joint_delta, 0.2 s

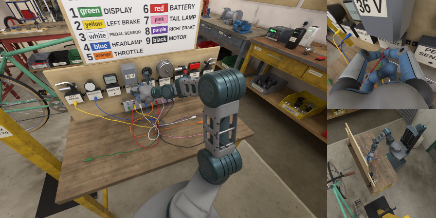R joints 67 -61 14 118 -33 -9 124, 655 -18 188, 77 47 -42, -2 -64 -76, 3, tips 0 -12 158, 22 0 158, 0 10 156, 23 0 98. Torso joints 494. Base. Head -27 43. Camera 12 125 671, 65 -34 -69, -46 -89 0

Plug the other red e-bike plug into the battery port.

R491511514481500503502498t500501499i501500501m500498499r500500500 B500500500 E501500
